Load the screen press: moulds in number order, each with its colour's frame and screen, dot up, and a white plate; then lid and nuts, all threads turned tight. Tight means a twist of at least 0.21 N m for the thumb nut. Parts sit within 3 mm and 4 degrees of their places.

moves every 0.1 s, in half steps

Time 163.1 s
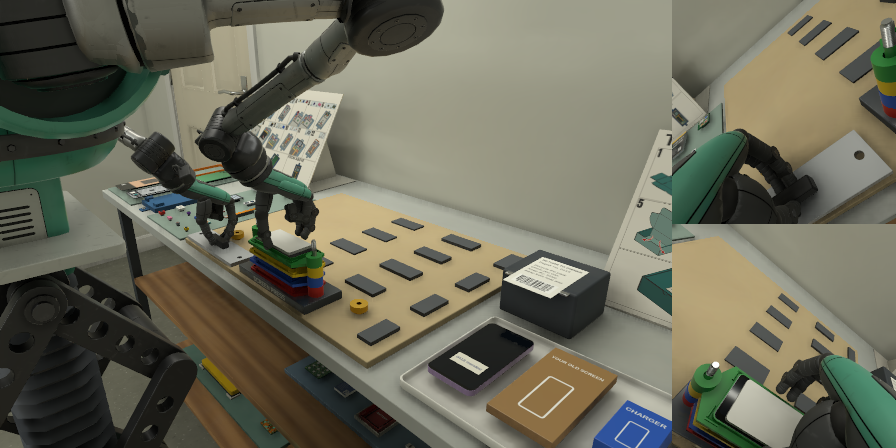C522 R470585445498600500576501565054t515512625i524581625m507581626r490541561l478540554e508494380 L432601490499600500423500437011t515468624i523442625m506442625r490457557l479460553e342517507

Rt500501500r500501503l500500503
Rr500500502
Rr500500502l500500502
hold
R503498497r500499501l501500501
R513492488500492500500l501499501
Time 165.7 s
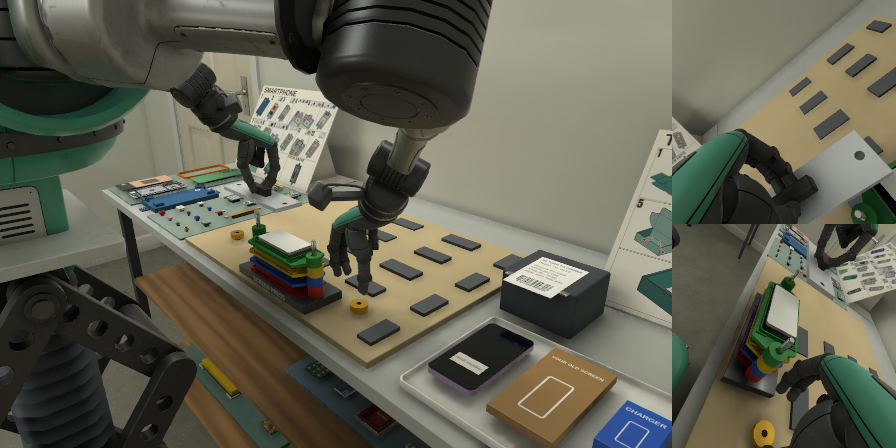C522 R499593422499600500454500589054t515512625i524581625m507581626r490540566l479539559e506504329 L459570477499600500422500437011t515468624i523442625m506442625r490457557l479460553e370517511

R511520493500464500500 L545498394e612532476
R508522494500472500500 L544498396e611524468
R505522497501480498500 L541496401
R504514498501488498500 L532496419
R501504498500496500500 L523498441
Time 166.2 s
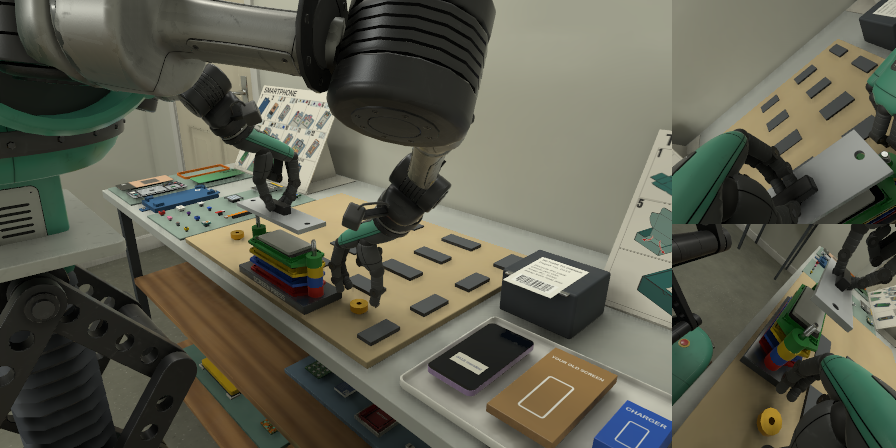C522 R501599421500600500435500576054t515512625i524581625m507581626r490540566l479539559e508507334 L470570451499600501422500437011t515468624i523442625m506442625r490457557l479460553e397525502

L512498471500500497500
hold
hold
hold
R499512504501502498500t500503500i500497500m500497500 L500506500503500500500
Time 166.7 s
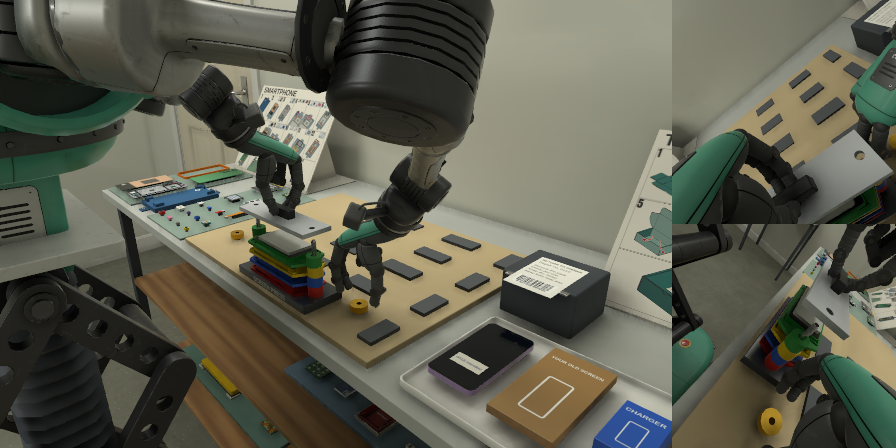C522 R501598421500600500435500576054t515512625i524581625m507581626r490540566l479539559e508507334 L471570447501600500422501437011t515468624i523442625m506442625r490457557l479460553e400526500

R499524507t500505500i500495500m500495500 L501514498504498501500
R499528504i500495500m500495500 L501518498
R500524503503500500500t500504500i500495500m500494500 L500518500
R500514500t500504500i500495500m500494500 L497518500
Rt500504500i500495500m500494500 L497518500
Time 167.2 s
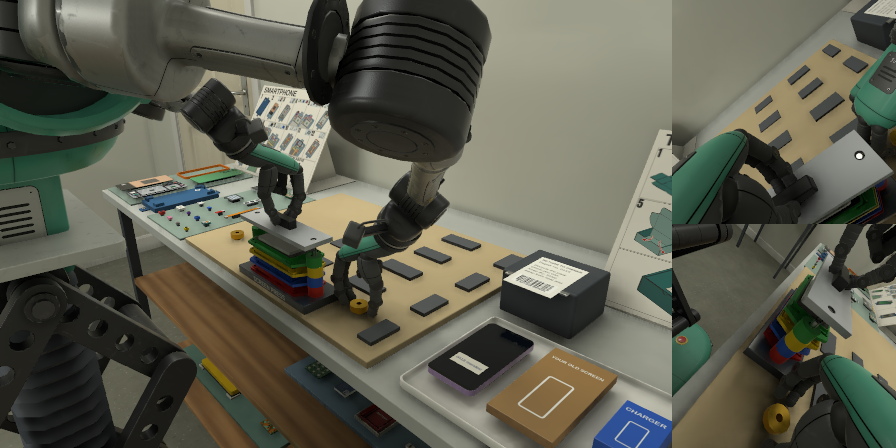C522 R501604422500600501435499576040t515519625i524574625m507573626r490540566l479539559e508510336 L472575447500600502423501436011t515468624i523442625m506442625r490457557l479460553e401528499

Rt500505500i500495500m500494500 L498510499501500498500
Rt500505500i500495500m500494500 L500502500
Rt500505500i500495500m500494500
Rt500505500i500495500m500494500
Rt500505500i500495500m500494500
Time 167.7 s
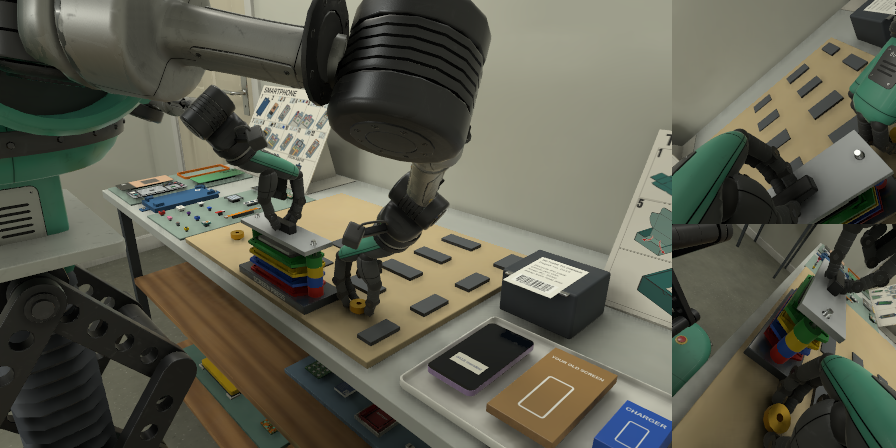C522 R501604422500600501436499576025t515525625i524566625m507564626r490540566l479539559e508510336 L472576447500600503423502437011t515468624i523442625m506442625r490457557l479460553e400529499

Rt500500499i500495500m500499500
Rt500504499i499499500m500498499
Rt500509498i499498499m500496498r500500499
Rt501514497i499496498m499494497r500500497l500500497
Rl501500497
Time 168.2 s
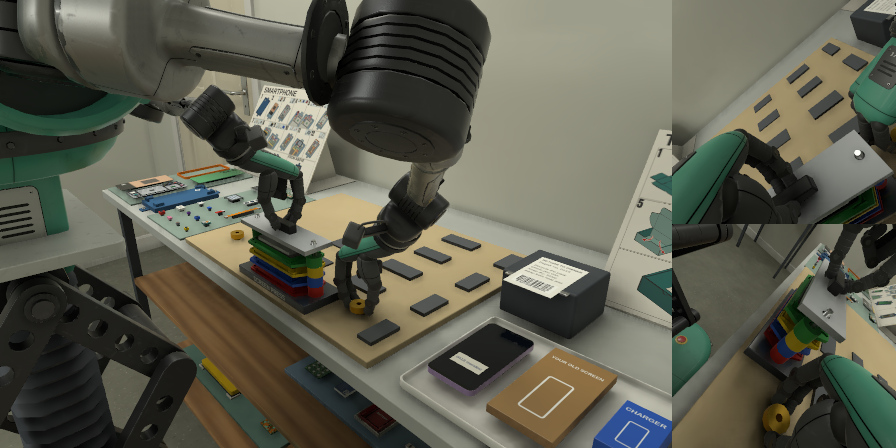C522 R501604422500600501436499576022t515526624i524564625m506562626r490540565l479539558e508510336 L472576447501600503423502436011t515468624i523442625m506442625r490457557l479460553e400529499

Ri499495499r500500497
Rr500500497l501501498 L498502499
Rl500500498 L498506499
Ri499494498r500500497l500500498 L500508500
Rr500500497l500500498 L500508500
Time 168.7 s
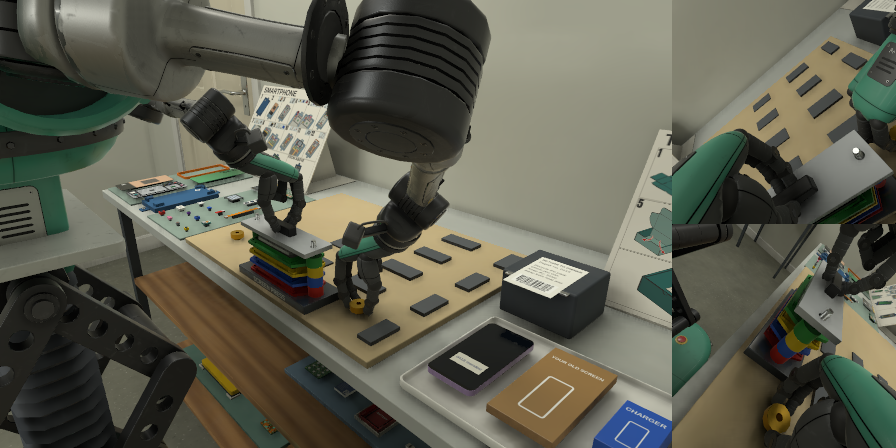C522 R501604422500600501436499576022t515527624i523564626m506562625r490540560l479539555e508510336 L471578447501600503423502437011t515468624i523442625m506442625r490457557l479460553e400529498

L500510500e504498498
Rt500511497r500501498l500501498 L498510499
hold
hold
Rr499501499l500501499 L500498500
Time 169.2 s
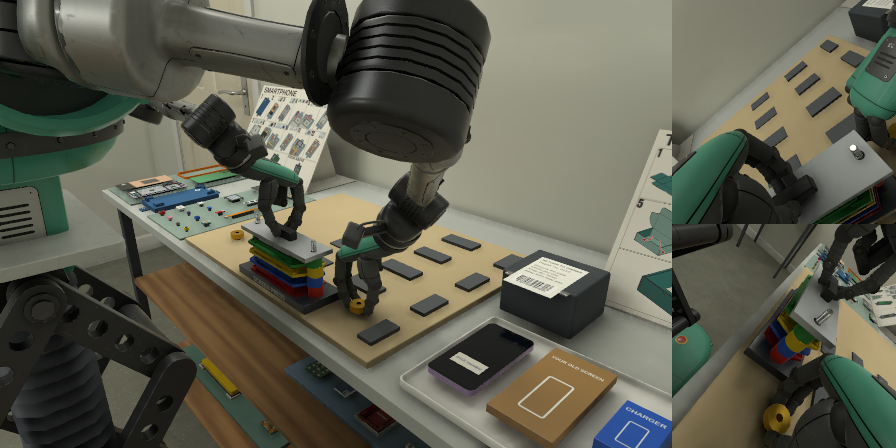C522 R501604422500600501436499576022t515526624i523564625m506562625r490541557l478541552e508510336 L472579447501600503423502436011t515468624i523442625m506442625r490457557l479460553e400529498

hold
hold
Rm500495499r500502499
hold
hold
R505480504500498500500 Lt501490497i499505498m500504498l500501501
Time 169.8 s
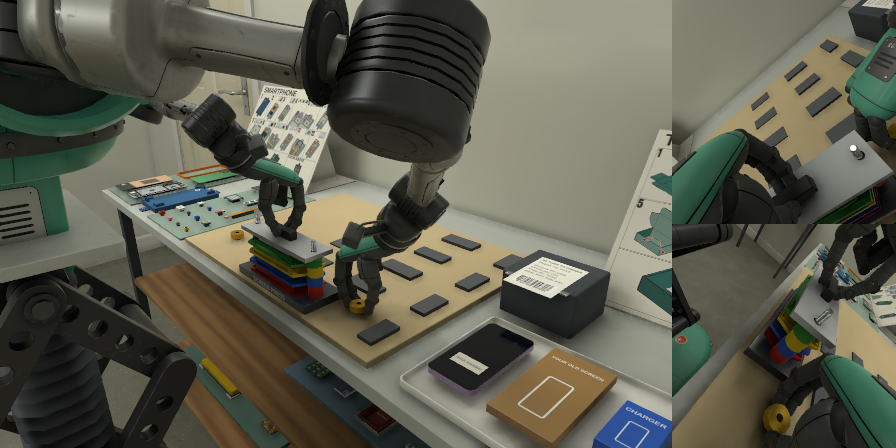C522 R501604422500600501435499576022t515526624i523564625m506562626r490543556l478541551e508510336 L472579447500600503423502436011t515468624i523442625m506442625r490457557l479461553e400529498

R512458510500496500500 Lt500498500i500501500m500501500l500500501
R524436521500492500500 Lt500501500i500499500m500499500l500499500
R534424528500488500500t500512497m500494497 L497496503t500501500i500499500m500499500l500499500
R538418535500486500500 L494480513t500502500i500498500m500498500
R534416534500484500500e511472533 L487466528t500502500i500497500m500497500
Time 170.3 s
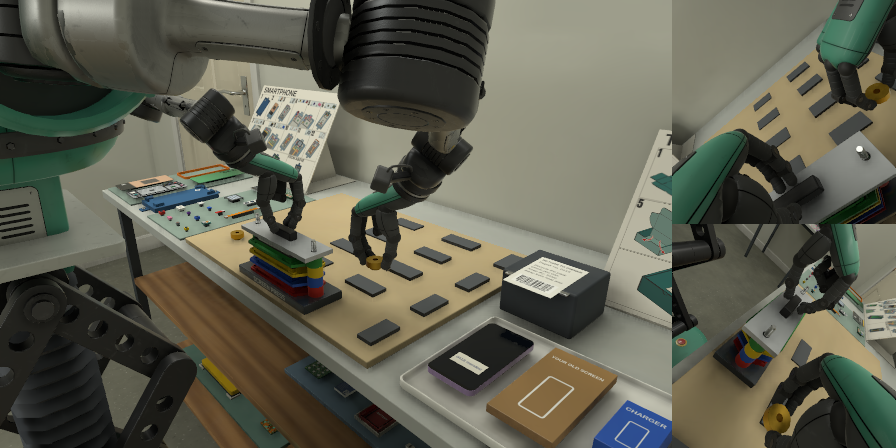C522 R509586428500600502428499570021t515526624i523564625m506562625r490543556l478541551e509506338 L471577449501600503423502437017t514471624i523439625m506439625r490457556l478460553e400528499

R508418531500482500500 L475464555t500507500i500491500m500491500r500502502l501500501
R479424524498478499500 L461472580499500502500t500512500i500486500m500486500r500501503l500500503
R441452511498480499500 L452478593t500514500i500485500m500485500r500503504
R416478497498482499500 L451480598t501509500r500501506l500500503e395458540
R407494489500484500500 L453482596m500495500r500500504e393456530
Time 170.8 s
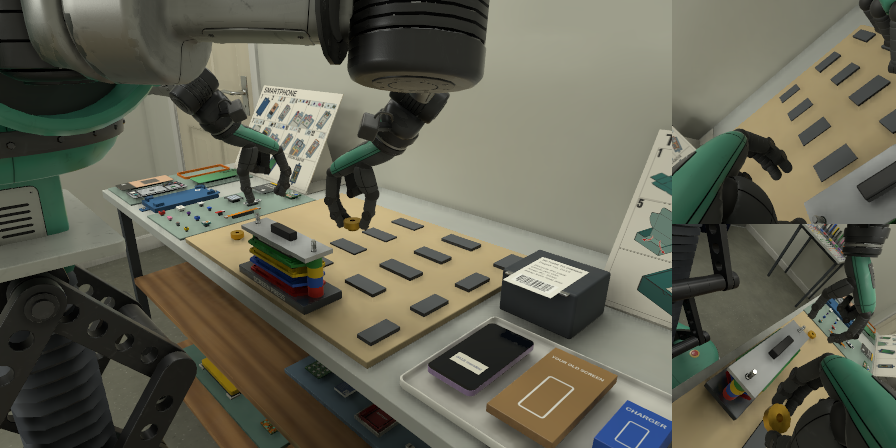C522 R497573432501600501417500556021t515526624i523564625m506562625r490543556l478541551e510501341 L460570471500600502423502437049t515485624i523422625m506422625r490460562l478460557e379520510

R411500488500486500500 L454482595r500499503l501500502e394458517
R431504492500490500500 L456482596499500502500r500500502e393458509
R453506494499492502500 L456482599
R477506496 L454482597r500500502l500500501
L454480597r500500501
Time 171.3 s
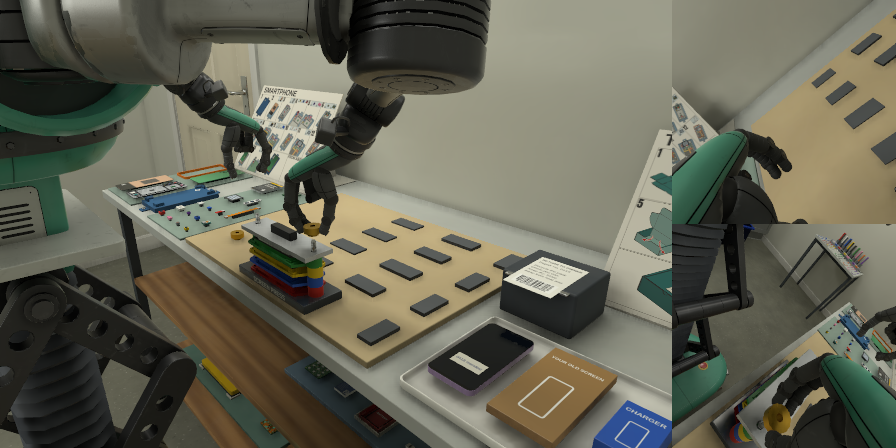C522 R483574430501600501413500550021t515526624i523564625m506562625r490543556l478541551e510501341 L448565497499600501423500437050t515486624i523421625m506421625r490459566l478460559e351509511

R500500500 L456482596l500501501
L456482596500500500500
L453482596
L454480597
L456482596
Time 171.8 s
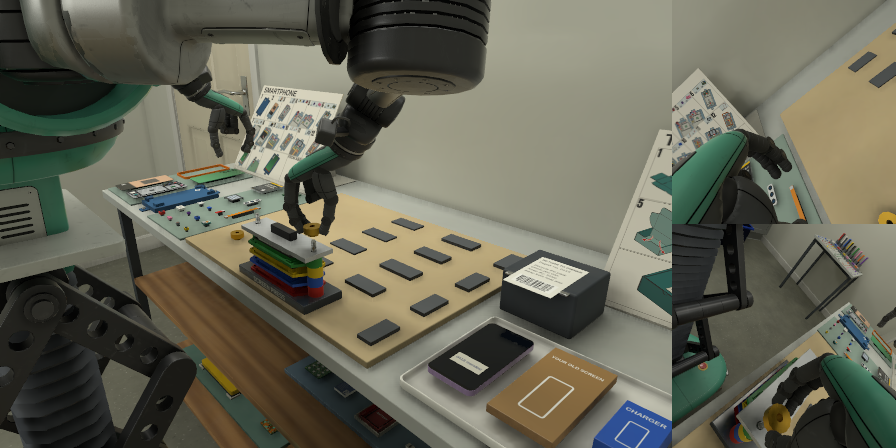C522 R483574430500600501413500550021t515526624i523564625m506562625r490543556l478541551e510501341 L436560523499600501422500437050t515486624i523421625m506421625r490459566l478461560e333501505

L458482590498500499500
L465486572
L475490552500500500500
L488494527
L496498507
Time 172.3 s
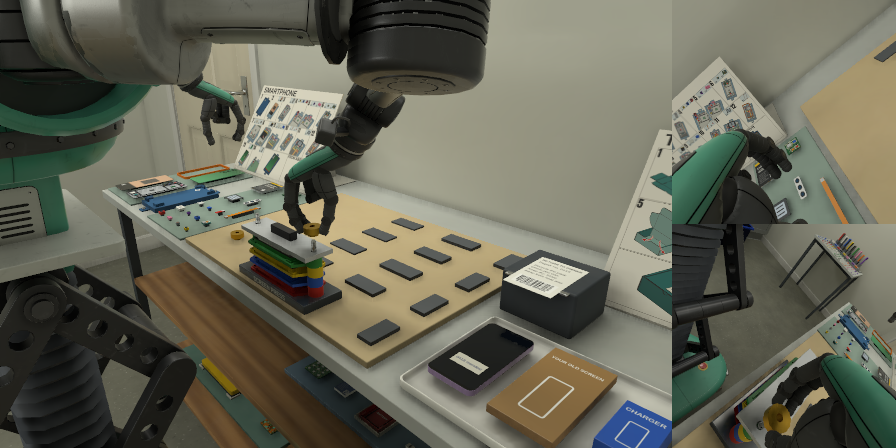C522 R483574430500600501413500550021t515526624i523564625m506562625r490543556l478541551e510501341 L429557537500600500422500437050t515486624i523421625m506421625r490459566l478461560e327499502

L500500500
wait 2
R500504500501500498500
R500508500
R500510497503500500500
R500510497
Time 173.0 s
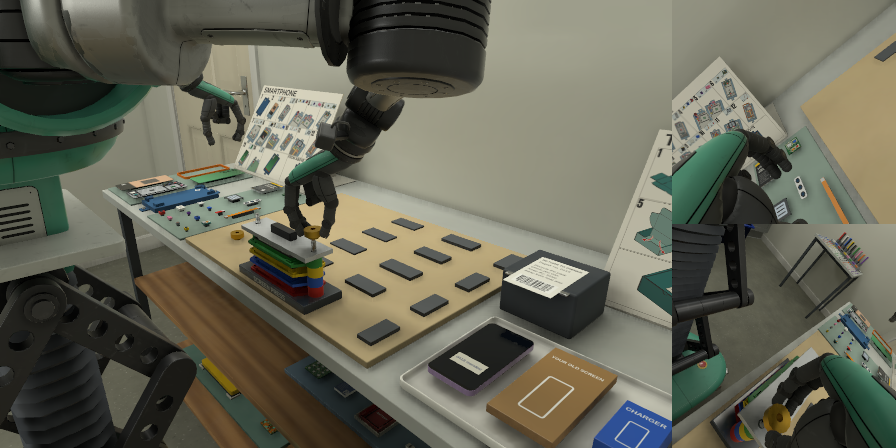C522 R483575430501600502413500550021t515526624i523564625m506562625r490543556l478541551e510501340 L429558537500600500422500437050t515486624i523421625m506421625r490459566l478461560e327499502

R498510499
R500508500
R500508500
R500510500
R500510500e502496504
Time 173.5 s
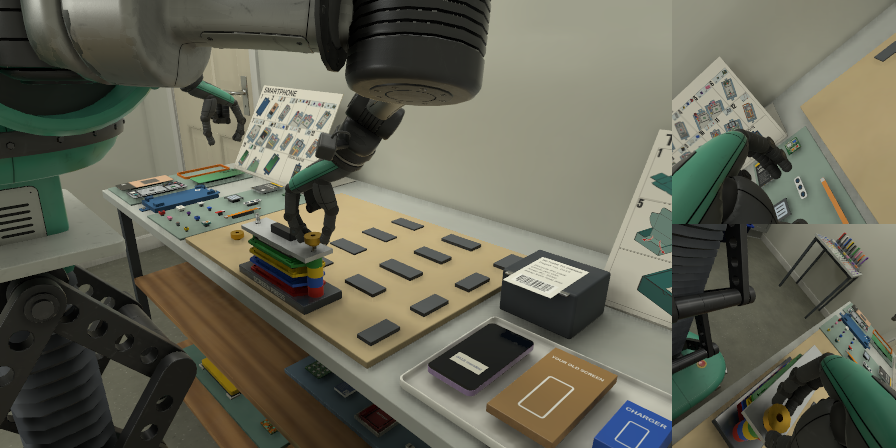C522 R483578430501600502413500550021t515526624i523564625m506562625r490543556l478541551e510503341 L429558537500600500422500437050t515486624i523421625m506421625r490459566l478461560e327499502

R500510500
R500508500
R500508500
R500498500
hold
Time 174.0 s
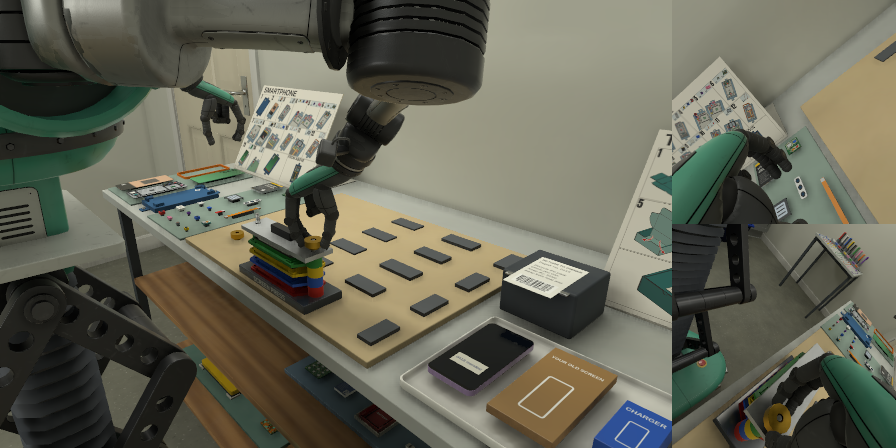C522 R483580430501600502413500550021t514526624i523564625m506562625r490543556l478541551e510502341 L429558537500600500422500437050t515486624i523421625m506421625r490459566l478461560e327499502

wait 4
Rt500509498i500495499m500496499
Rt500503500i500498500m500499500
Rt500499500i500501500m500501500
Rt500499500
Rt500498500i500502500m500502500
Rt500498500i500503500m500503500
Rt500497500i500504500m500504500
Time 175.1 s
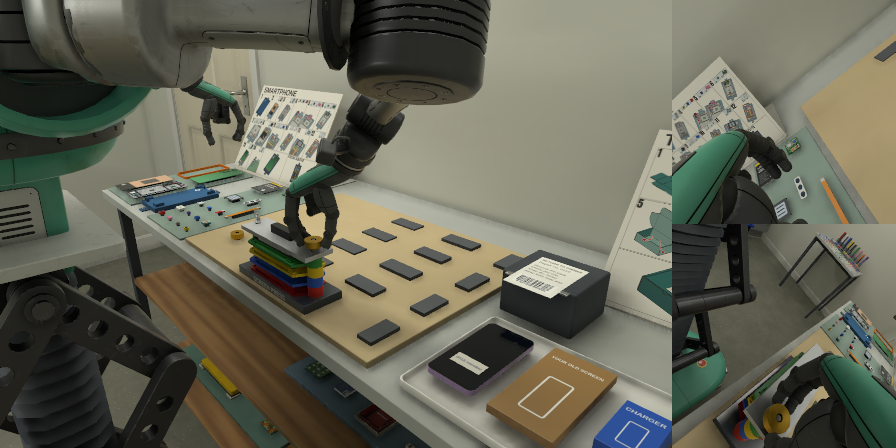C522 R483579430501600502413500550027t514524624i524566625m506564626r490543556l478541551e510502341 L429558537500600500422500437050t515486624i523421625m506421625r490459566l478461560e327499502

Rt500499500m500506500r500499502l500499502
Rt501500500i500502500r500498506l500499503
Rr500499505l501497504
R500500503i500501500r500499503l501499505
R500500521r500500502
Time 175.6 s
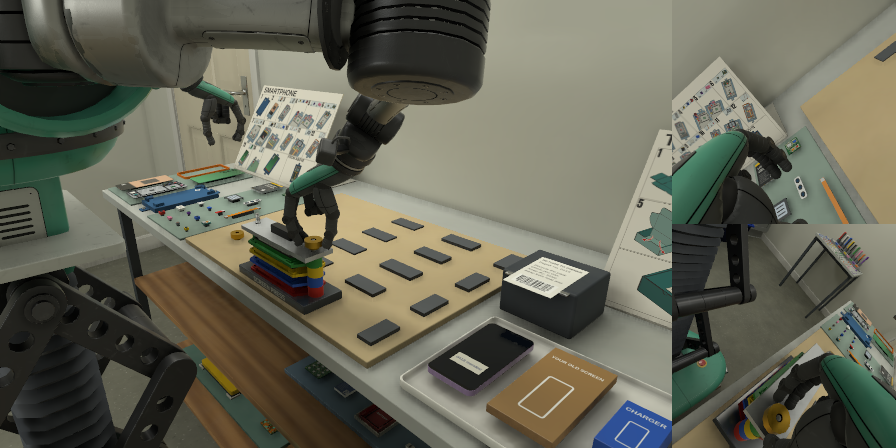C522 R483580430501600502413500550032t515523624i524570625m506570626r490541561l479539556e510502342 L429558537500600500422500437050t515486624i523421625m506421625r490459566l478461560e327499502

R496500533r500500502l500500503
R478500495r500500502
R466500445t500502500r500500502l500500502
R487500432r500500502
R520500454t506508500
